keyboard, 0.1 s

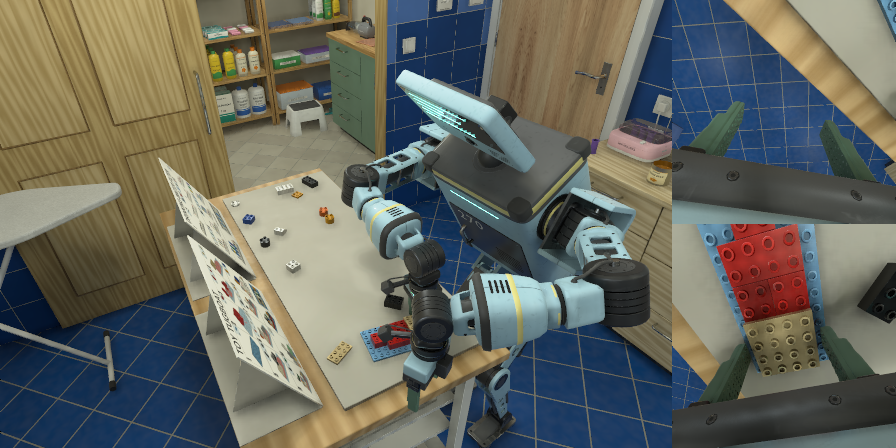R 167 874 796, 2 100 1, -30 0 95, 76. L 137 818 569, -1 100 0, 57 1 82, 82. Base. Camera 1764, -3 58 82, 100 5 0

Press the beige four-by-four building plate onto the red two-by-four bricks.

R> r5
